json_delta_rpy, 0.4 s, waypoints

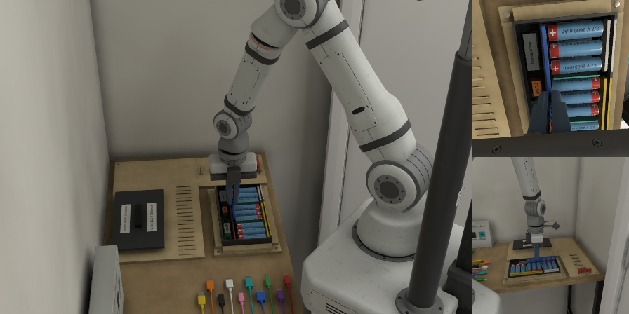R 467 28 54, 0 0 -100, -73 -69 0, 3. Base. Camera -361 1096 1102, 50 -65 -56, -79 -61 0

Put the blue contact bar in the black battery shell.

{"arm": {"position": {"x": 1.5, "y": 0.5, "z": -12.4}, "rotation": {"roll": 0.0, "pitch": -0.2, "yaw": -0.5}, "grip": 0.00}, "base": {"forward": -0.3, "left": 0.0, "turn_left": 0.0}}
